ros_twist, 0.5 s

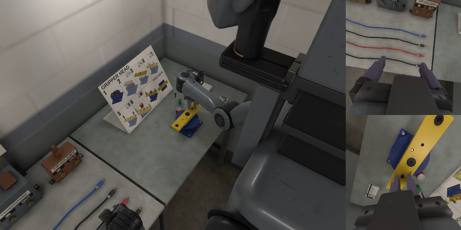R 514 -469 116, 0 0 -100, 77 64 0, 21. L 399 237 255, 57 0 -82, 0 -100 0, 94. Base. Camera 57 343 1116, 38 -53 -76, -81 -58 0

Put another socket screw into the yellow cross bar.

right_twist: {linear: {x: 0.021, y: -0.007, z: 0.015}, angular: {x: 0.00, y: 0.00, z: 1.51}}
right_gripper: {position: 0.021}
left_twist: {linear: {x: 0.000, y: 0.000, z: 0.000}, angular: {x: 0.00, y: 0.00, z: 0.00}}
left_gripper: {position: 0.094}
cmd_vel: {linear: {x: 0.000, y: 0.000}, angular: {z: 0.000}}
